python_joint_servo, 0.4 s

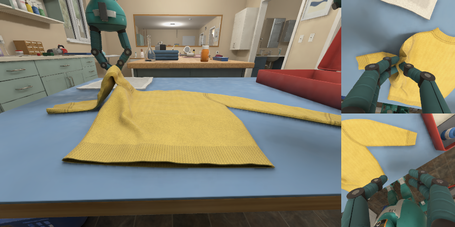R joints 125 91 -69 127 -63 98 6, 381 -241 198, 0 0 -100, -49 -87 0, 46, tips 0 -32 145, 12 31 146, -12 31 146. L joints 114 56 -73 84 -84 94 -23, 577 154 95, -1 1 -100, 23 -97 -1, 0, tips 0 9 145, 12 -5 147, -12 -5 147. Torso joints 375. Base. Head 0 24. Camera 186 0 131, 91 0 -41, 0 -100 0
right.servo_j([2.179, 1.591, -1.204, 2.217, -1.098, 1.703, 0.113])
right.gripper.move(0.046)
right.move_thumb(0.000, -0.032, 0.145)
right.move_index(0.012, 0.031, 0.146)
right.move_middle(-0.012, 0.031, 0.146)
left.servo_j([1.987, 0.986, -1.274, 1.474, -1.467, 1.633, -0.406])
left.gripper.move(0.000)
left.move_thumb(0.000, 0.009, 0.145)
left.move_index(0.012, -0.005, 0.147)
left.move_middle(-0.012, -0.005, 0.147)
torso.move(0.375)
base.move(0.000, 0.000, 0.000)
head.move(0.000, 0.419)

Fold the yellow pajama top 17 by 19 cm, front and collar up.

right.move_index(0.012, 0.030, 0.146)
left.servo_j([2.025, 0.924, -1.267, 1.435, -1.458, 1.662, -0.415])
left.move_thumb(0.000, -0.013, 0.133)
left.move_index(0.012, 0.014, 0.137)
left.move_middle(-0.012, 0.011, 0.138)
head.move(-0.001, 0.418)
